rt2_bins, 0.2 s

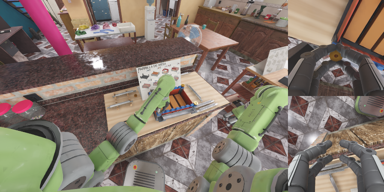R 440 -462 1111, 0 0 -100, -26 96 0, 14, tips 18 -15 147, 18 15 147, -18 15 147, -18 -15 147. L 456 -34 1100, 0 0 -100, 74 -67 0, 0, tips 19 5 147, 18 -7 146, -18 -5 147, -18 6 147. Base. Camera 108 11 1668, 62 11 -78, 17 -99 0

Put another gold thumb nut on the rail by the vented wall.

0 128 128 128 128 128 128 227 128 128 128 128 128 128 128 128 128 128 128 128 128 128 127 128 128 128 255 128 128 128 128 128 128 128 128 128 128 128 128 128 128 128
